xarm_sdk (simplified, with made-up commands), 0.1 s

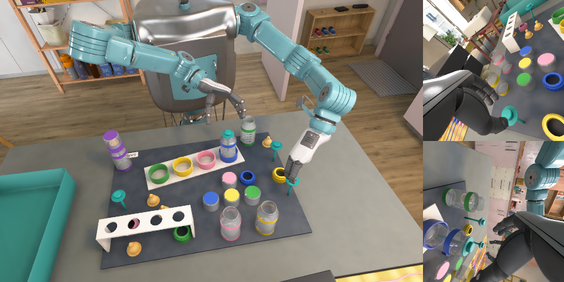R 454 41 180, 81 -3 -59, 5 100 2, 96, tips 15 -9 124, 21 102 125, 4 105 125. L 685 178 139, 0 0 -100, -58 81 0, 37, tips 15 -21 124, 21 -73 125, 4 -73 125. Base. Camera 1061 -136 734, -68 14 -72, 25 97 -5
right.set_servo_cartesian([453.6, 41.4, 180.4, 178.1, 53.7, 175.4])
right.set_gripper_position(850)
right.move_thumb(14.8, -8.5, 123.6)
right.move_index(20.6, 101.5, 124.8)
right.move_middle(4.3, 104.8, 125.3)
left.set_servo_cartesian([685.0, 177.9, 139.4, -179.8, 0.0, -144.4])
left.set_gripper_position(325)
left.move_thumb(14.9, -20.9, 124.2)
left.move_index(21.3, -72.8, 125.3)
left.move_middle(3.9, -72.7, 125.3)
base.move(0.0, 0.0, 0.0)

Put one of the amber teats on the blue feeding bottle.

right.set_servo_cartesian([463.8, 27.7, 175.9, 175.2, 49.0, 168.3])
right.set_gripper_position(626)
right.move_thumb(14.7, 6.7, 124.1)
right.move_index(20.6, 87.4, 125.2)
right.move_middle(4.3, 92.5, 125.3)
left.set_servo_cartesian([685.2, 177.9, 139.1, -179.9, 0.0, -144.4])
left.set_gripper_position(322)
left.move_thumb(15.1, -21.2, 124.3)
left.move_index(21.3, -73.1, 125.5)
left.move_middle(3.9, -72.6, 125.3)
